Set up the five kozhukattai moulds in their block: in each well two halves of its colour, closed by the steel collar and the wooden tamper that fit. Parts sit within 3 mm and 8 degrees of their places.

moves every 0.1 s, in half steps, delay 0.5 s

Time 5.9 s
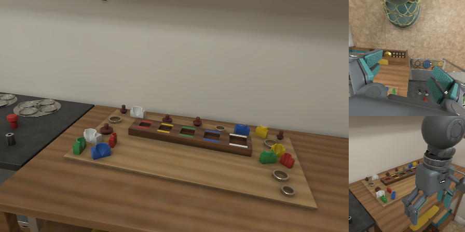C525 R395537325500600500407500538112e488470249

hold
B504500501
B513500505
B525500511
B537501516
B547501521
B555501523
R499500503 B561501525
B564502527
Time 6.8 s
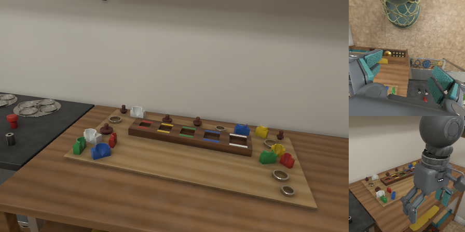C525 R395537328500600501407500537112e488470252

B564502527
B561501524
B556501522
B549501521
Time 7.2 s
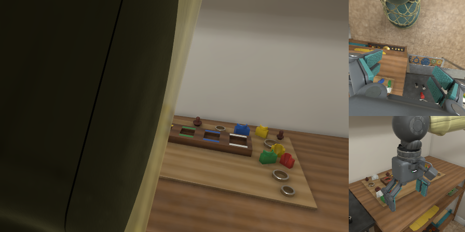C525 R394537348500600500405500531112e492470275

B539501517
B527500511
R501498493 B514500505
R502498495
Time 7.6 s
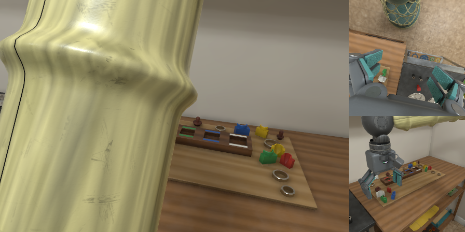C525 R391537372500600500403500524112e494470308

hold
hold
hold
hold
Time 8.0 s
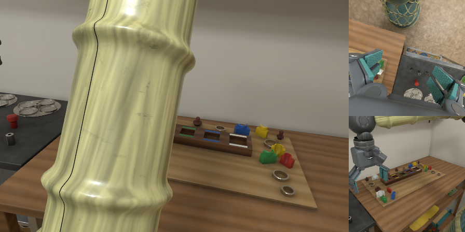C525 R389538386500600500402500519112e494470329

hold
hold
hold
R514510506500498500460
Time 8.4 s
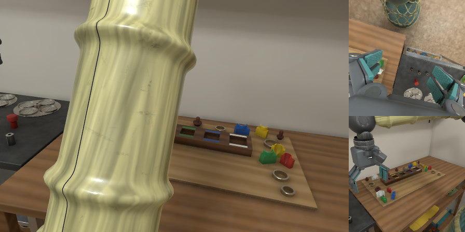C525 R389537386500600500402500519112e495470330

R533522513500496500460
R555538522500490500460
R572548529500480500471e567528523
R582556531500474500500e579538530
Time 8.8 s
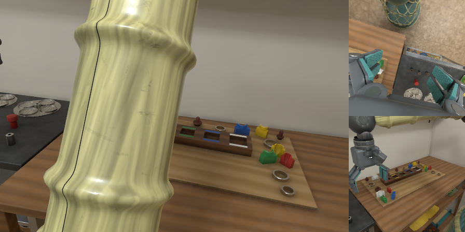C525 R389537386500600500402500519112e495470330

R585558532500470500500e581542529
R585558532500468500500e579544526
R583556533500468500500e576546523
R583558533500468500500e575548521
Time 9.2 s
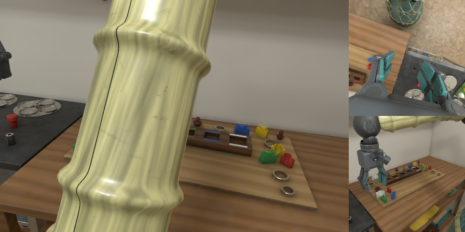C525 R398543389500600500401500513066e500471331

R583558533500468500500e573550518
R583558533502468499500e571552514
R582558531502470499500e569554513
R579562530499470498500e563554511
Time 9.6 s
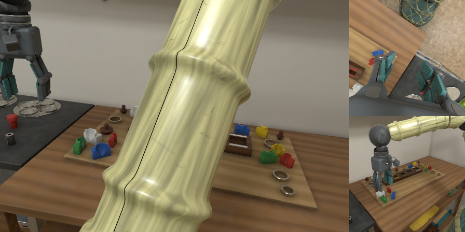C525 R416556396500600500400500490065e518480337

R575566530499470498500e559554511
R561564526502476499500e549548509
R546556517502484499500e537538507
R528544511
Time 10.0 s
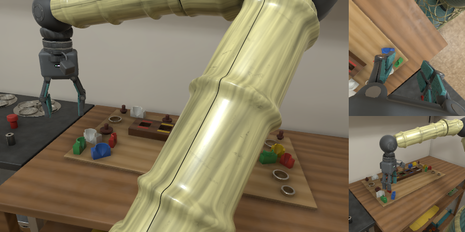C525 R434569403499600500406500466065e534492341

R512530507
R503516501
R499504498500500500500
hold
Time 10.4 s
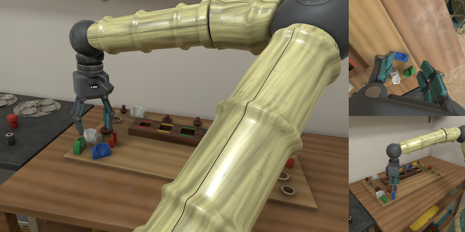C525 R449583409500600500414500449065e547503344

R500500500
R500504500
R500516500
R500532500
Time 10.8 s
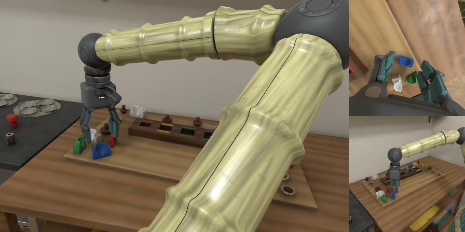C525 R452589410500600500415500447065e550507345

R501548502e503520516
R503554501e504524518
R503546501
R500530500500498500500
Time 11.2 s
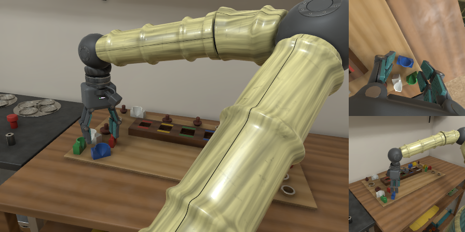C525 R452589410500600500415500447065e550507345

R497514499
hold
hold
R500500500500500500481
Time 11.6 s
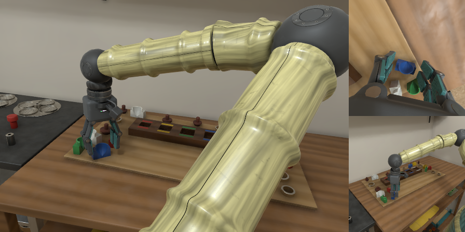C525 R453600410500600500415500447065e550511348

R500500500
hold
hold
hold
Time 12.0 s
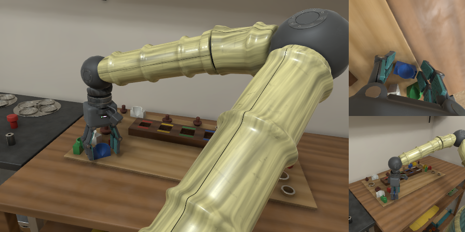C525 R452603410500600500416500446066e550512349

R500500500500500500493
R500500500500500500504
hold
hold
hold
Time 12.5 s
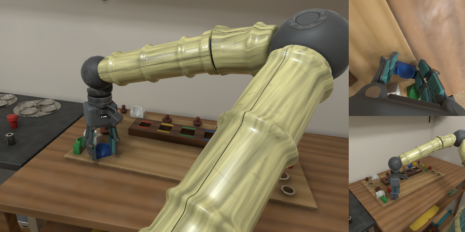C525 R452603410500600500416500446052e550512349

hold
R500482500
R506462504500502500500
R528446511500506500500e518490473
R553442518500512500500e530496465
R576452528500520500500e539500461
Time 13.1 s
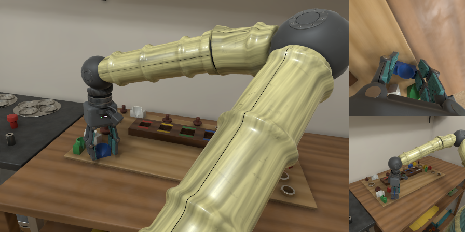C525 R452603410500600500416500446052e550512349

R587466533499524498500e539502461
R593478535499528498500e538508464
R595486536499528498500e537512466
R595492536502528499500e534514470
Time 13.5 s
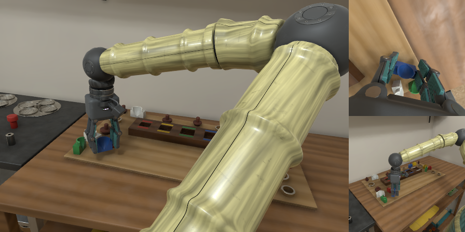C525 R455596411500600500415500448052e552510346

R595496536502528499500e532514473
R595500536501526497500e527514478
R596500538501526497500e524514481
R596500538499528498500e523514482
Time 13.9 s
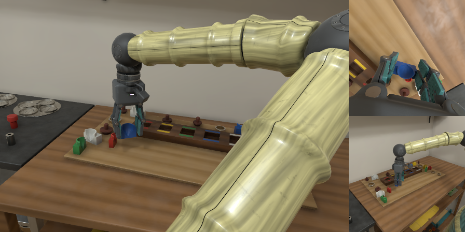C525 R473588418499600499407499464052e560511337

R595498536500528500500e520514486
R594500537502528499500e518514487
R595500536501528497500e515514490
R593502535501526497500e513514494
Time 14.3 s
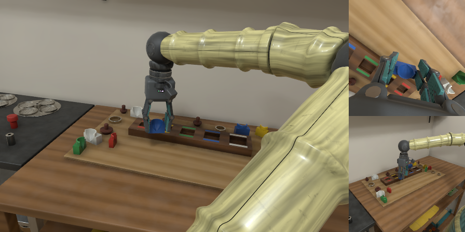C525 R494587425499600500401499483052e568514331

R591506536502524499500e510514497
R579516530502516499500e510518502
R561526524499508498500e509518505
R533530513499504498500e505514506
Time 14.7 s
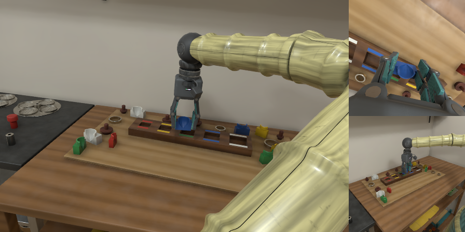C525 R516587433499600500400499504052e572518328

R509524505e504508503
R498512501502500499500e503506501
hold
hold
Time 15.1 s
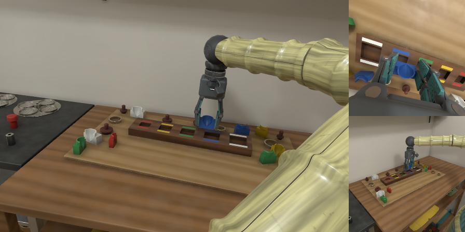C525 R535589440499600500402499521052e575522327

hold
hold
hold
hold
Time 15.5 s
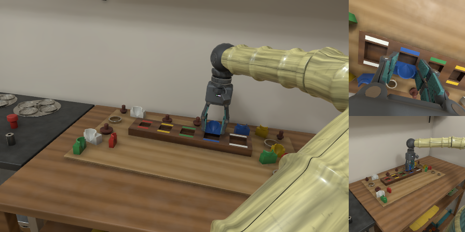C525 R540594442500600500403500523052e576524328

R497498499
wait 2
R498500501
hold
R497502499
R499506498
R501508497503500501500
R499510498
R499510498
R498510501
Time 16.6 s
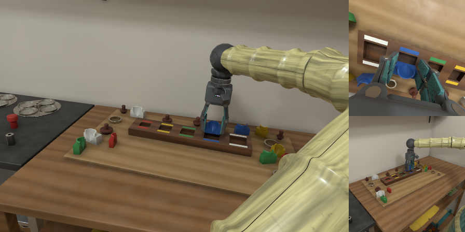C525 R539594442500600500403500523052e576524328

R499510503
R499508503
R498508501
R498506501
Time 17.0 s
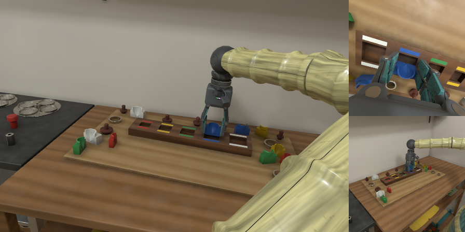C525 R539596442499600501403499523052e577525328

R498506501
R498504501
hold
hold
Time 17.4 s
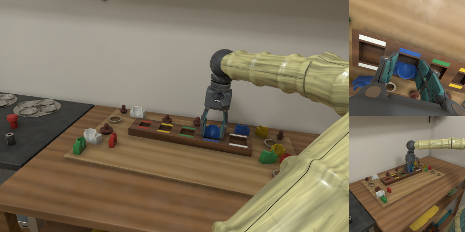C525 R539598442499600501403499523052e577525328

R498500501500500500510
R498500501500500500508
hold
R499500498
